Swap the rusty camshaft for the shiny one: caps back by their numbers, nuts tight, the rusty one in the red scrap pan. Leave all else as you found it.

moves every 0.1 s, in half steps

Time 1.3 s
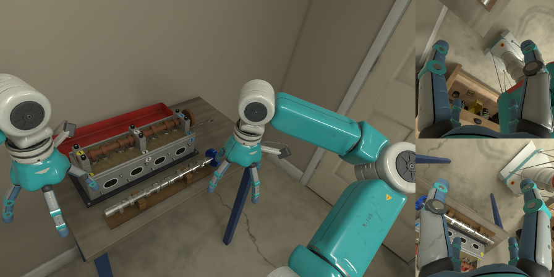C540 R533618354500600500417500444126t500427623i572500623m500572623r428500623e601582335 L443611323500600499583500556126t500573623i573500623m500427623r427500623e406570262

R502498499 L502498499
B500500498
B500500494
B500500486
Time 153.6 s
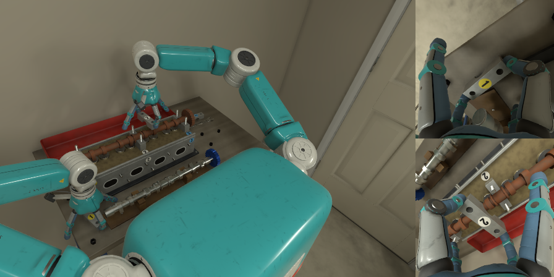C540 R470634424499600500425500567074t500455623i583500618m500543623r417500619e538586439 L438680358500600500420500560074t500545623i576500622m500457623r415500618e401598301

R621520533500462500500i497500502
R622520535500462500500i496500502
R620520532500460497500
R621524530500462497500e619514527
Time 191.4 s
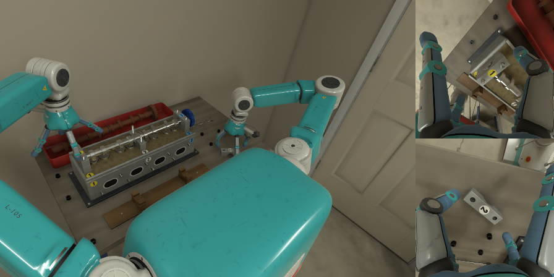C540 R546672446500600500401500488095t500445623i596500608m500554623r405500610e617602444 L420634387500600500435500576115t500564624i584500618m500436624r412500615e411584315

Lt500511499i486500506m500489499r518500510
Li492500503m500494499r512500506
hold
hold
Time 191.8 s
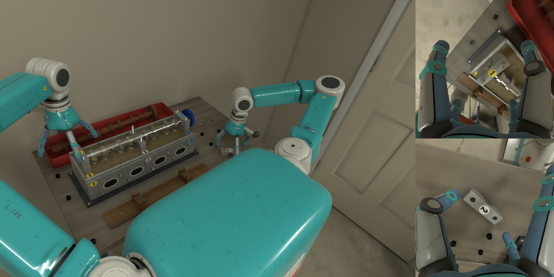C540 R546672446500600500401500488095t500445623i596500608m500554623r405500610e617602444 L420634387500600500435500576126t500573623i572500623m500427623r427500623e411584315

hold
R502508499t500502500m500497500 L500482500t500491500i492500500m500509500r509500500
R503520497500498500500t500509500i498500502m500488500r500500499 L497468500500504500500t500488500i488500500m500512500r512500500
R504526499t500503500i499500500m500496500r498500498 L490472503500518500500t500488500i489500500m500512500r511500500
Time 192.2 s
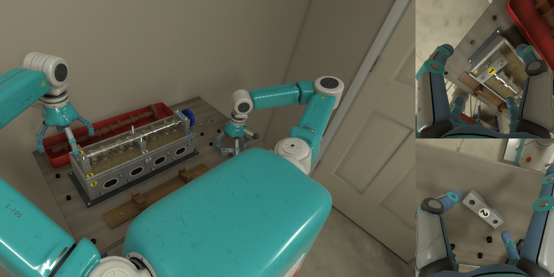C540 R546675445500600500401500487085t500450623i596500609m500548623r406500611e617602445 L419630387500600500437500578113t500563623i564500624m500437623r437500624e411583315

R503528500t500510499i498500502m500487499r500500499 L478486508500532500500t500491500i490500500m500511500r510500500
R500524500t500498500i500500499m500505500r497500497 L465506514498546501500t500493500i489500500m500511500r511500500
R500516500t500497500i503500497m500505500 L459520517498556501500t500495500i489500500m500511500r511500500
R502506499t500495500i503500497m500508500r497500497 L458526518500560500500t500495500i489500500m500511500r511500500
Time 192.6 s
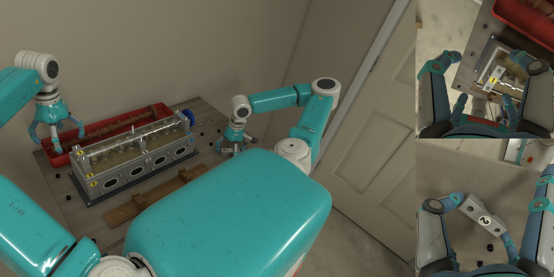C540 R547680446500600500401500487086t500450623i594500611m500549623r408500612e616604446 L412633391500600500469500595092t500555623i552500624m500449623r448500623e411587318

Rm500504500 L456528517500560500500t500494500i489500500m500511500r511500500
L456530517501560502500t500493500i489500500m500512500r511500500
L458532518501558502500t500492500i489500500m500512500r511500500
L463546516500550500500t500492500i488500500m500512500r512500500
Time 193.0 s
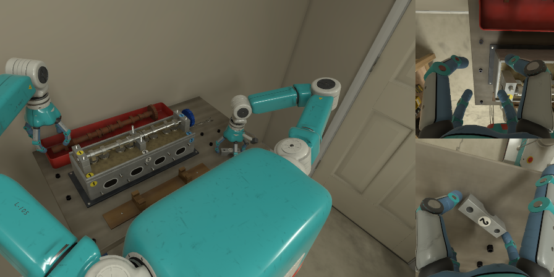C540 R547680446500600500401500487091t500448623i594500611m500552623r408500612e616604446 L402640395500600500511500599071t500547623i539500624m500462624r461500624e410593322

L471560512500542500500t500492500i488500500m500512500r512500500
L478568508501532502500t500489500i487500500m500513500r513500500
L484570506501522502500t500488500i487500500m500511500r513500500
L490572503500516500500t500488500i494500500m500506500r506500500
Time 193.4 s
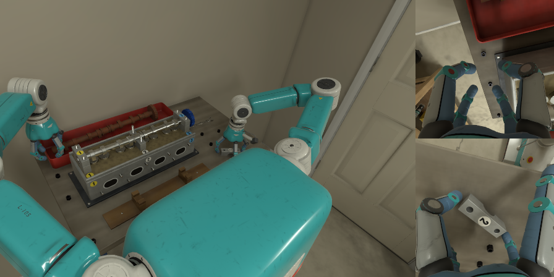C540 R547680445500600500401500487091t500448623i594500611m500552623r408500612e616604446 L398656397500600500532500595045t500534624i525500624m500476624r475500624e408602324

L494572502500512500500t500487499i494500499m500505499r506500499
L496566501500508500500t500497499i495500498m500505498r505500498
L497558500t500494497i487500495m500513495r513500495
L499546498t500497500i499500500m500501500r501500500
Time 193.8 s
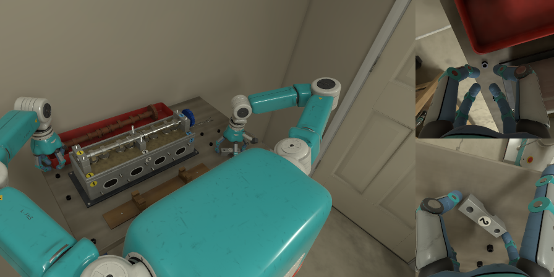C540 R547680446500600500401500487091t500448623i594500611m500552623r408500612e616604446 L396670397501600500537500593028t500525622i517500621m500484621r483500621e407609325

L502536499t500493498i493500497m500507497r507500497
L502526499t500489496i488500494m500512494r512500494
L502518499t500500501i503500501m500496501r497500501
Lt500499500i498500500m500501500r502500500
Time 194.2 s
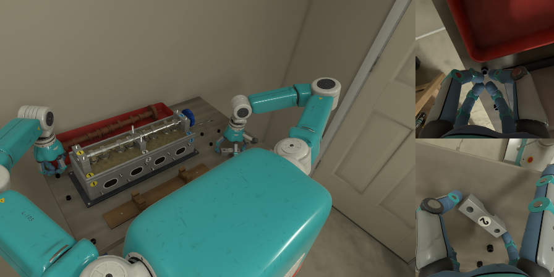C540 R547680446500600500401500487091t500448623i594500611m500552623r408500612e616604446 L397676397501600500537500593018t500519621i513500619m500488619r488500619e407613326

Lt500504503i511500505m500489505r489500505
hold
hold
hold
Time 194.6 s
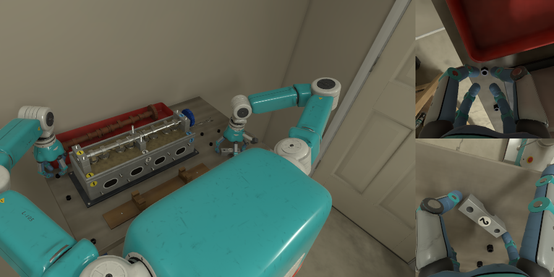C540 R547680446500600500401500487091t500448623i594500611m500552623r408500612e616604446 L397676397501600500537500593028t500521623i521500623m500480623r479500623e407613326

hold
Rt500506500i502500498m500496500r495500496
hold
Rm500496500
Rm500495500
Ri503500497
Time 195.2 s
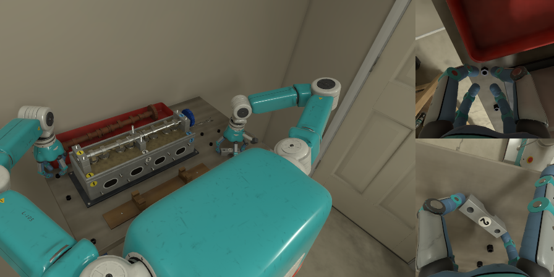C540 R547680446500600500401500487080t500454623i593500611m500547623r404500609e616604446 L397675397501600500537500593029t500521623i521500623m500479623r479500623e407613326

Rt500502500m500495500
Rt500504500m500495500
Rt500501500m500499500
Rt500507500i502500498m500490499r501500500
Rt500514498i499500500m500480496r503500503
Rt500519496i497500502m500472493r506500505
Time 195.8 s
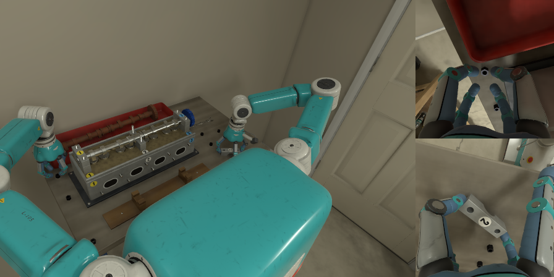C540 R547680446500600500401500487075t500456623i591500613m500544623r407500611e616604446 L397675397501600500537500593029t500521623i521500623m500479623r479500623e407613326

Ri496500503r506500505
R497482497500502500500t500520496i497500502m500472493r506500504
R490450495i498500501r505500504
R470424489500510500500r504500503e480476504
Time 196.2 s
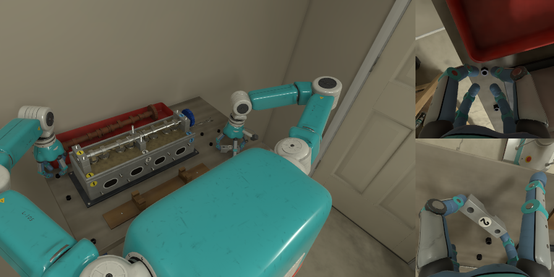C540 R545673445500600500401500489074t500456623i583500619m500544623r413500616e616603445 L397675397501600500537500593029t500521623i521500623m500479623r479500623e407613326

R439412481500520500500i501500499r505500503
R418410475500526500500r502500502
R411410474500530500500
R411410474500530500500r502500501
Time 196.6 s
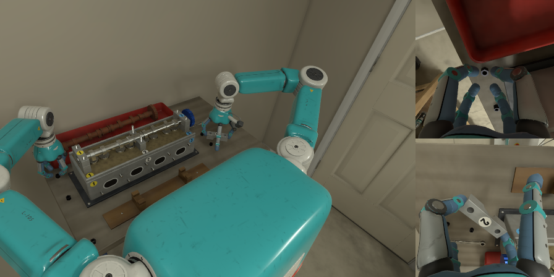C540 R527655440500600500400500509074t500456623i581500620m500544623r416500618e602598451 L397676397501600500537500593029t500521623i521500623m500479623r479500623e407613326

R410412472500530500500
R404422472500530500500e397464507
R397438470500532500500r502500501e390464497
R390456468501536502500
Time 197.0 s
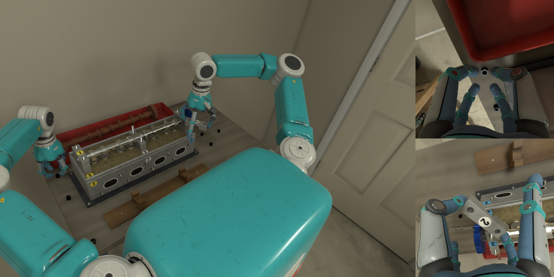C540 R505640434501600500405501532074t500456623i581500620m500544623r419500620e579590452 L397676397500600500537500593029t500521623i521500623m500479623r479500623e407613326

R383474466501540502500
R381484466500540503500i504500498r502500501
R379486464500540503500
R379486464500540500500e383488450
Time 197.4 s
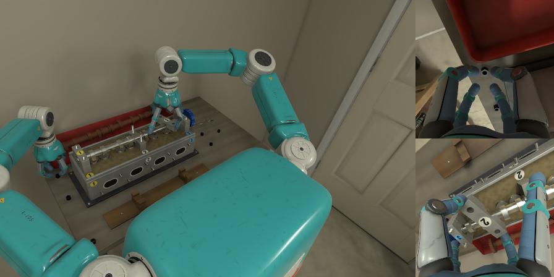C540 R479637427500600499419501559074t500456623i583500619m500544623r421500620e553588447 L397676397500600500537500593029t500521623i521500623m500479623r479500623e407613326

R382484464500538500500
R399488468501534502500
R425496477501526502500 L502498499
R454498487500514503500
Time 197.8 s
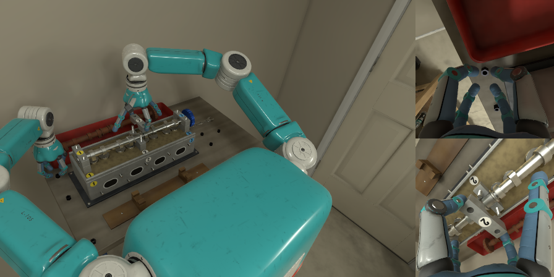C540 R459636421501600500434501575074t500456623i585500618m500544623r421500621e532587435 L396676397501600500537500593029t500521623i521500623m500479623r479500623e407613326

R482498494500506503500
hold
hold
hold
hold
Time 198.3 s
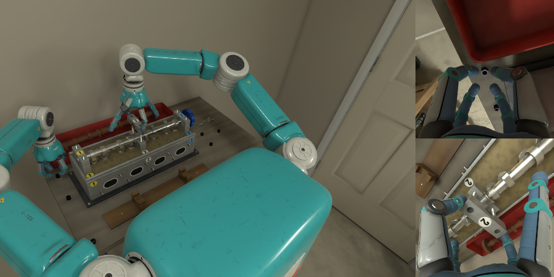C540 R458636421500600500435500576074t500456623i585500618m500544623r421500621e530588434 L397676397501600500537500593029t500521623i521500623m500479623r479500623e407613326

Ri499500500r495500497
Rr492500495
Rr491500495
Rr492500495
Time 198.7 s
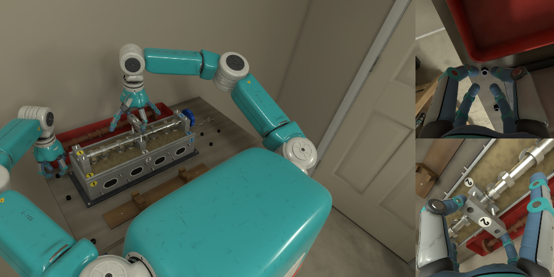C540 R458636421500600500435500576074t500456623i583500618m500544623r413500616e530588434 L397676397501600500537500593029t500521623i521500623m500479623r479500623e407613326

Rr494500495
hold
Rr497500497
Rr493500494
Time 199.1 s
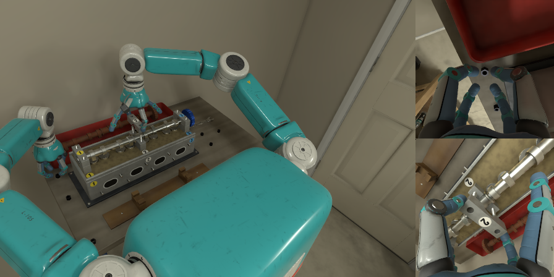C540 R458636421500600500435500576074t500456623i583500618m500544623r409500612e530588434 L397676397501600500537500593029t500521623i521500623m500479623r479500623e407613326

hold
hold
R502508499
R503518497
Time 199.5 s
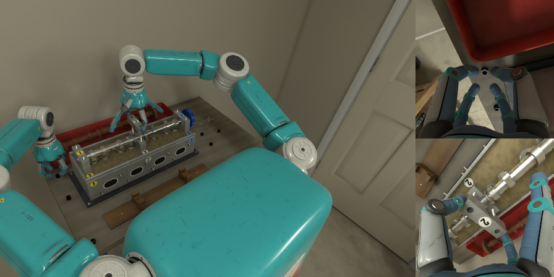C540 R458637421500600500435500576074t500456623i583500618m500544623r404500608e530588434 L397676397501600500537500593029t500521623i521500623m500479623r479500623e407613326

R503522497
R502522499
R502530499
R502536499
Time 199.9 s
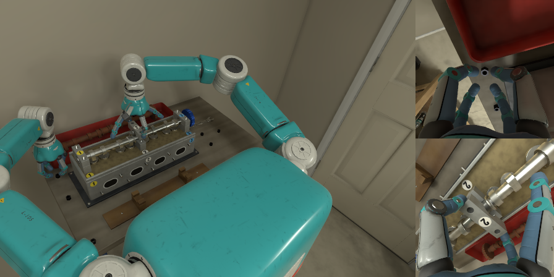C540 R458644421500600500435500576074t500456623i583500618m500544623r404500608e530591436 L397676397501600500537500593029t500521623i521500623m500479623r479500623e407613326

R500530500
R500518497500498500500e497504500
hold
R502498499
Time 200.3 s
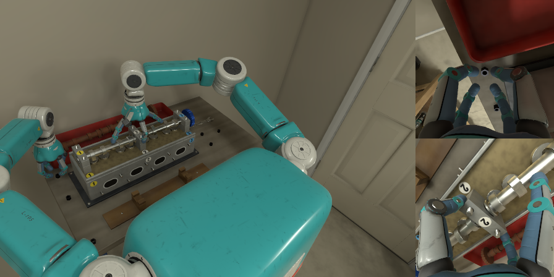C540 R458648421500600499435500576074t500456623i583500618m500544623r403500608e530593436 L397676397501600500537500593029t500521623i521500623m500479623r479500623e407613326

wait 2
R502496499t500515498m500478496r499500499
Rt500505499m500492499
R502494499t500499500m500501500r501500500
R502488499t500498500m500502500r501500501
R506464500t500497500m500503500
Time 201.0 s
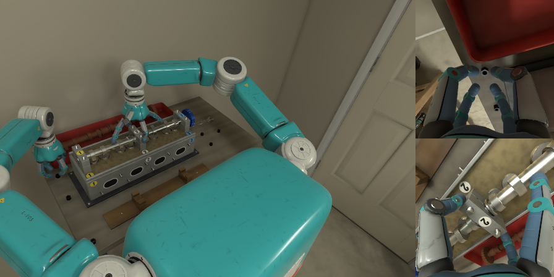C540 R458647421500600499435500576078t500454623i583500618m500546623r404500608e530593436 L397676397501600500537500593029t500521623i521500623m500479623r479500623e407613326

R511442506t500496500m500504500
R519436513t500489500i506500496m500511500
R524446516i509500494
R519468513i510500493m500507500
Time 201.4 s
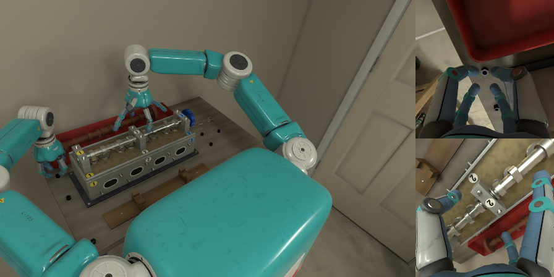C540 R462635424500600499435500576096t500445623i588500615m500554623r404500608e533588436 L397676397501600500537500593029t500521623i521500623m500479623r479500623e407613326

R508488503t500498500i508500494
R502496499
hold
hold
Rt500497500i498500502m500503500r503500503
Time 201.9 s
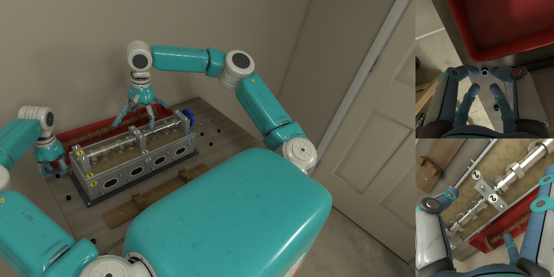C540 R463634425500600499435500576100t500443623i595500609m500557623r404500608e534587437 L397676397501600500537500593029t500521623i521500623m500479623r479500623e407613326

Rt500492501i490500507m500508501r510500508
Rt500488500i482500511m500513500r518500512
Rt500488500i480500512m500513500r520500513
Rt500492499r515500508
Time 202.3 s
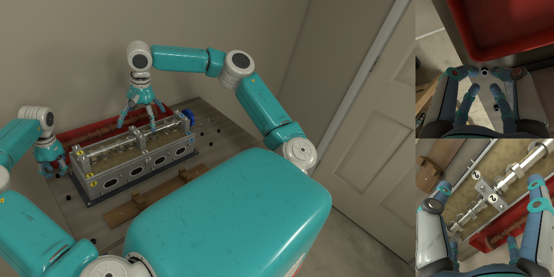C540 R463634425500600500435500576126t500430624i578500621m500571624r421500620e534587437 L397676397501600500537500593029t500521623i521500623m500479623r479500623e407613326

Ri492500504
Rm500501500
hold
R502494499t500504500i496500500m500496500r505500500
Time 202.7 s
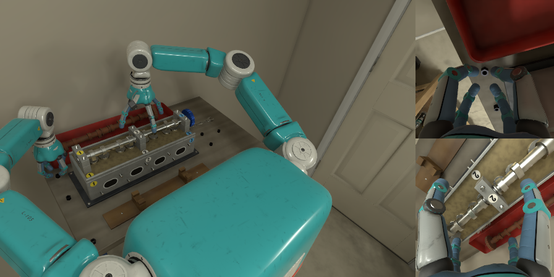C540 R463634425500600500435500576126t500428623i572500623m500573623r427500623e534587437 L397676397501600500537500593029t500521623i521500623m500479623r479500623e407613326

R506476500t500513500i488500500m500488500r513500500
R514458504500498500500
R543468519500488500500t500510500i490500499m500490499r512500500e538482517
R571492534500476500500t500506500i490500499m500490499r512500500e568492539
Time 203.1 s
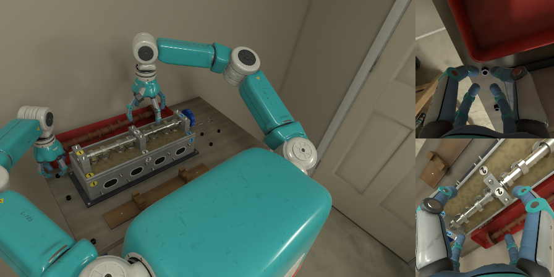C540 R468629427500600500430500572105t500441623i559500623m500559623r442500623e538584438 L396676397501600500537500593029t500521623i521500623m500479623r479500623e407613326

R588508543500472500500t500505500i489500500m500489500r512500500e584504549
R590514544500470500500t500505500i488500500m500488500r512500500
R590514544502470499500t500505500i488500500m500488500r512500500
R590514544502472499500t500507500i488500500m500488500r512500500
